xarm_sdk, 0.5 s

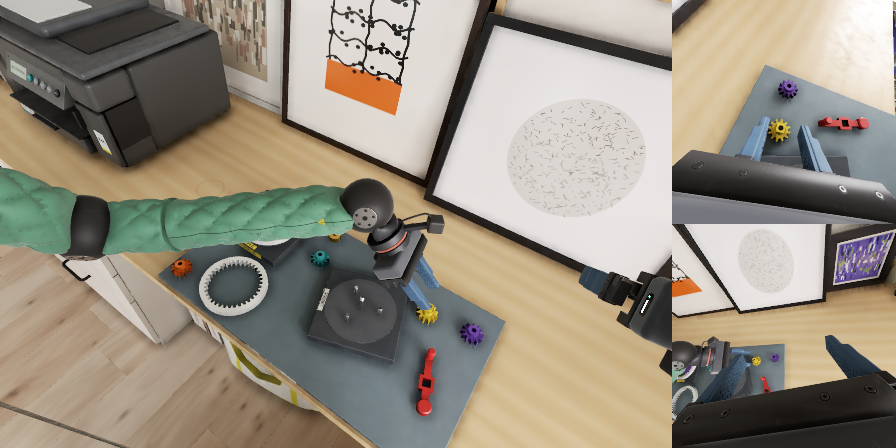R 663 -407 358, 70 25 -67, 28 -96 -6, 110. L 709 -176 80, 18 -63 -76, -96 -27 0, 40. Camera 294 -309 685, 52 44 -73, 68 -74 3
right.set_servo_cartesian([663.0, -406.9, 358.2, -174.7, -47.7, 12.6])
right.set_gripper_position(850)
left.set_servo_cartesian([709.0, -176.1, 80.1, 179.9, -40.5, -74.1])
left.set_gripper_position(313)

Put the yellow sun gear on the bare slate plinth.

right.set_servo_cartesian([662.7, -406.7, 358.4, -174.7, -47.7, 12.6])
left.set_servo_cartesian([710.8, -178.9, 69.4, 180.3, -40.9, -74.7])
left.set_gripper_position(266)
